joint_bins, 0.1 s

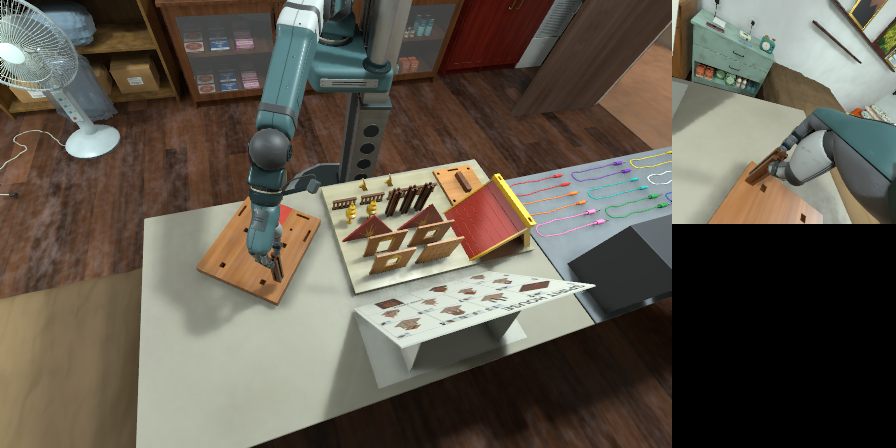R joints -74 65 51 26 12, 256 755 980, -11 6 -99, 44 90 1, 5, tips 15 32 124, 16 60 125, 7 45 63. Torso joints 708. Base. Camera 197 1062 1588, -12 -53 -84, -99 10 8

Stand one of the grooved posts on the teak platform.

131 129 128 127 127 0 128 128 128 128 128 128 128 128 128 128 128 128 128
